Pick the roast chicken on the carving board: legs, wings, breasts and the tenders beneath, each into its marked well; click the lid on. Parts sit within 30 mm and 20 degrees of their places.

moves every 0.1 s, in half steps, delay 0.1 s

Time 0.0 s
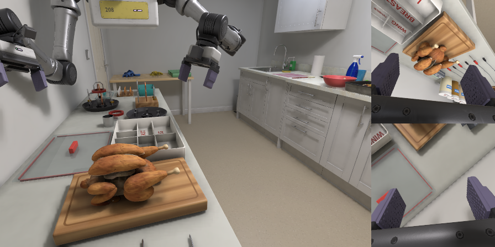C521 R390526390534586462473471408094e365528477 L507529416468592478574510434094e552497501

hold
R500494500 L500494500
R500480500e500482500 L500480500e500482500
R500464500e500464500 L500464500e500464500
R500460498e500456502 L500460498e500456500
R500468500e500464502 L500468500e498464500
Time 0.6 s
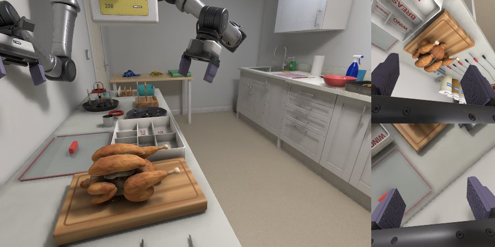C521 R390521390534586462473471408094e366524477 L507524416468592477574510434094e552493501

R500482500e499478502 L500482500e498480500
hold
hold
hold
R500498500
hold
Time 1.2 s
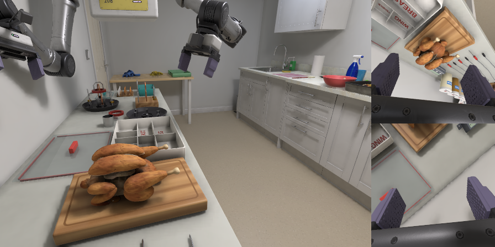C521 R390517390534586462473471408094e365519477 L507521416468592478574510434094e552488501

R500502502
R508514508502502501500
R519534520504504501500e504510528
R531556536505508503500e505516546
R539572552507510503500e506522562
R549584569507512503500e510522578
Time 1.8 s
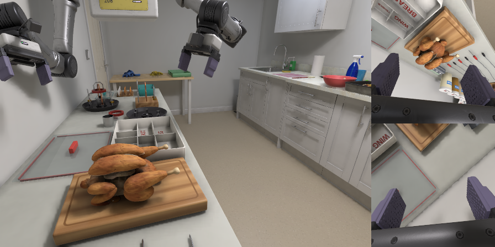C521 R393524394532587463470472409094e366521483 L507520416468592478574510434094e552488501

R557592583507512503500e509520592
R565596600507512503500e510516604
R573594616508514500500e512510612
R575584628507514496500e512502619
R577572636504512493500e512494620
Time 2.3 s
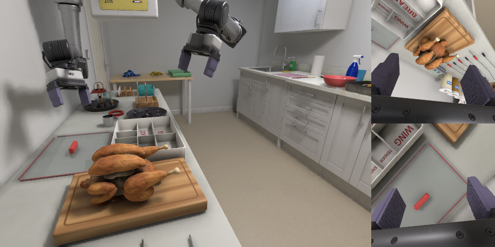C521 R409549418526590466460478411094e369526508 L507520416468592478574510434094e552488501

R576558638504510491500e512488619
R575542636504510489500e512480612
R571526627504510489500e512474602
R563514617504508489500e509472590
R554504600503508487500e508472576 L500500500
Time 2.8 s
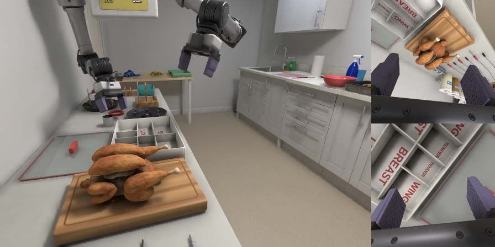C521 R429563454530589466449485415094e372522539 L507520416468592478574510434094e552488501

R543498578504506489500e506476558
R532496556502504491500e505480540
R518496533e504488524
R508498515501502498500e500496510
Re500500502
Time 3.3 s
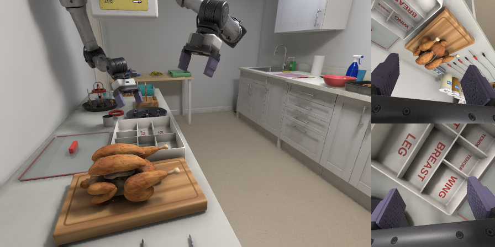C521 R439562474535587466444491418094e373516554 L507520416468592478574510434094e552488501

hold
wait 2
L498500500500500502500
L494500499499500506500
L488500501498500511500
L482498502497500515500e503500505
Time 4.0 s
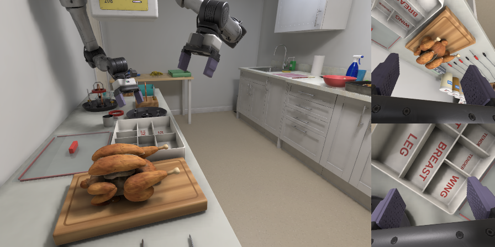C521 R440562474536587467443492418094e373516554 L506520416466591477574511434094e552488502

L476496502498500519500e503498505
L473494500497498523500e502502508
L469492501496496528500e503504512
L469490501497496531500e503506514
L467484500496494536500e503506514
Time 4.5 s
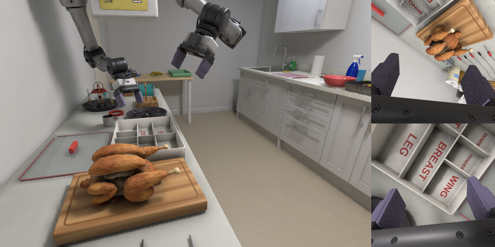C521 R440562474536587467443492418094e373516554 L500519416450583474572523435094e552489504

L467480498495490540500e502506516
L470476495496488544500e502506518
L475470491497484548500e502506518
L481466488497480550500e503508520
L488464484498474552500e503508522
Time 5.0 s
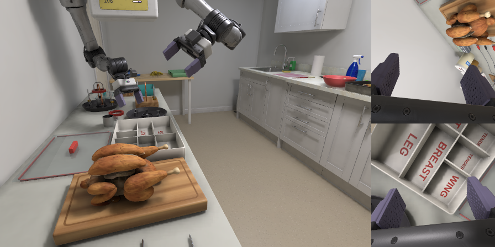C521 R440562474536587467443492418094e373515554 L492513415426557465564547440094e553490508

L501462479500470551500e504508524
L515462476502466553500e504508524
L528466471505460554500e504506526
L542476469510454553500e502506526
L556486468514450550500e503508528
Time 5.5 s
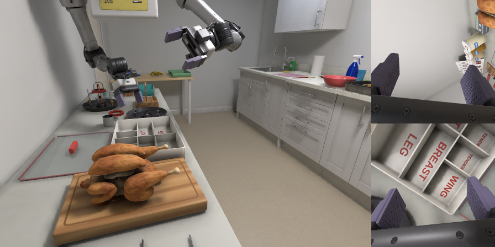C521 R440562474536587467443492418094e373516554 L493503409421519442549576458094e554492514

L569502471518448549500e503508528
L582516474524444548500e503506528
L594534480529442545500e503504528
L598554489535440543500
L601572501541440542500
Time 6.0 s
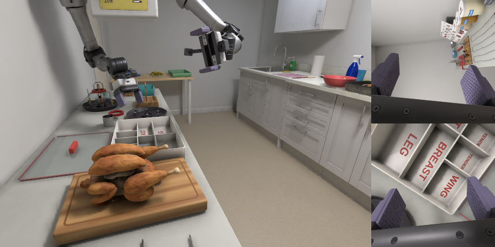C521 R440562474536587467443492418094e373515554 L513505402454504411522597493094e555493521

L600584515546440538500e504502528
L600592532551442533500e503504530
L593598548555444532500e503502530
L589598563556446530500e504498528
L578594576560450529500e506498527
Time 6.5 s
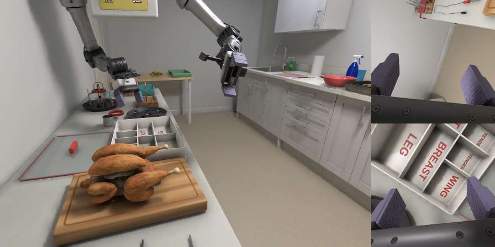C521 R440562474536587467443492418094e373516554 L540528408500537407479591536094e556494529

L562588590563456530500e506496525
L544580601563462532500e506496525
L525570607563470532500e506494525
L508560611562476535500e506496523
R500500500 L493546611558480538500e504494526
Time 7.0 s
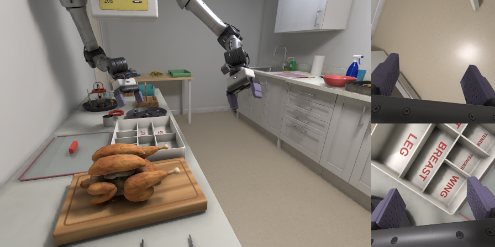C521 R440562474536587467443492418094e373516554 L555551433512583446439549562094e557493537

L483534609555482540500e502496526
L475520604549484542500e503494528
L472510597545486541500e504494528
L470498589540488540500e504494526
L469490579536488539500e502494526
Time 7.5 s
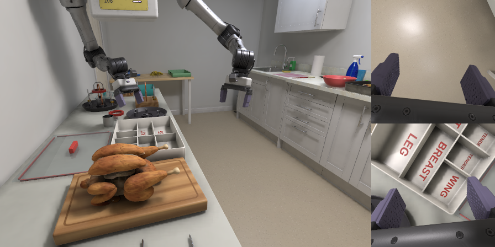C521 R440562474536587467443492418094e373516554 L550559462482598491421491561094e559491544

L469482571532490538500e502494524
L472478562527492537500e501494522
L476474555525494535500e503494520
L479472548522496532500e502494516
L481472541519498528500e502494516
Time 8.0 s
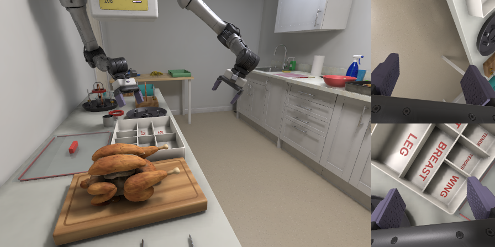C521 R440562474536587467443492418094e373516554 L542555479452587512426452547094e559489551

L484472537516498525500e501494514
L488474529513500522500
L491476523511500520500
L494482518508500517500
L495486514505500511500
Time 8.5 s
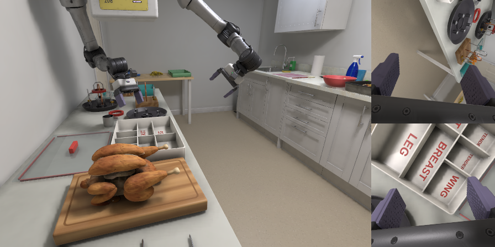C521 R440562474536587467443492418094e373516554 L538547489431568524441428536094e560488555

L496490509504500507500
hold
L500500502
hold
hold
hold
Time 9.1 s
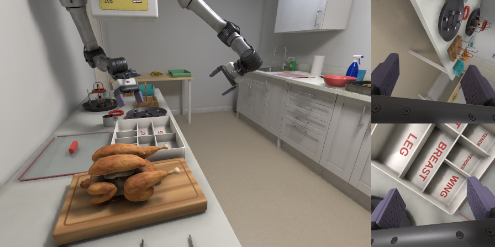C521 R440562474536587467443492418094e373516554 L537545491427563526445423534094e560487556

B501500498
B506500491
B514500481
B522500468
B530501457
B537502447
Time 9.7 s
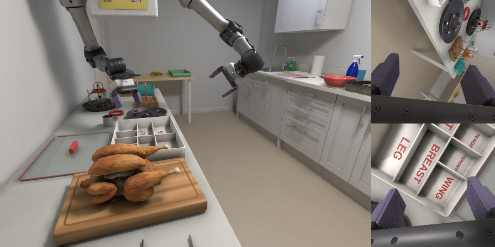C521 R438562468534587465439492421094e376516552 L536545481429563530447423537094e562487543

B544503439
B549506432
B553510427
L502498500 B555513423
B555516421
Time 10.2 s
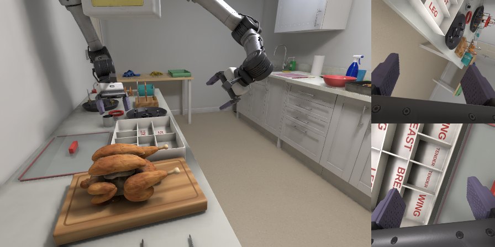C521 R429562444525587458422492437094e388516540 L527545434437563545457423548094e567487488

B554519422
B551521424
B546523428
B541524434
B535522442
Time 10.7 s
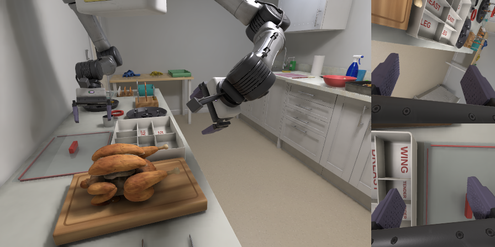C521 R417562418512587452408492462094e406516522 L509544380453563561473423558094e563487421

B529520450
B521517460
B515513471
B509507483
hold
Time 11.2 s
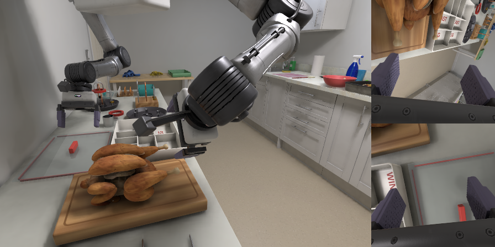C521 R412562406503587451403492479094e418516510 L495544352464563569483423562094e555487384

hold
hold
hold
hold
hold
